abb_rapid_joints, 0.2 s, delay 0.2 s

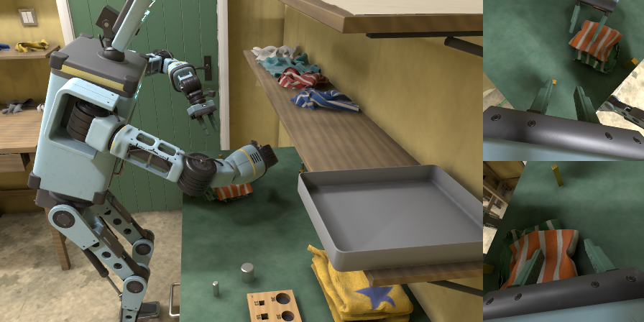R joints 84 18 -78 64 -69 74 -76, 499 -8 836, -37 60 -71, 91 40 -12, 71. L joints 100 70 -92 139 -115 51 22, 399 186 952, 36 -46 -81, -79 -62 0, 38. Torso joints 449. Base. Camera 373 -1305 1600, 9 88 -47, 99 -10 0
T_ROB_R: MoveAbsJ [84.3,18.1,-77.9,64.0,-69.3,74.4,-76.2], vmax, fine, tool0;
T_ROB_R: g_MoveTo 70.7;
T_ROB_L: MoveAbsJ [99.9,70.4,-91.8,138.7,-115.1,50.8,22.3], vmax, fine, tool0;
T_ROB_L: g_MoveTo 38.2;
Set_torso [448.9];
Set_base [0.0,0.0,0.0];

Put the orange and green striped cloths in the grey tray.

T_ROB_R: MoveAbsJ [83.9,17.9,-77.7,63.3,-69.1,74.4,-76.8], vmax, fine, tool0;
Set_base [-0.2,0.0,0.0];
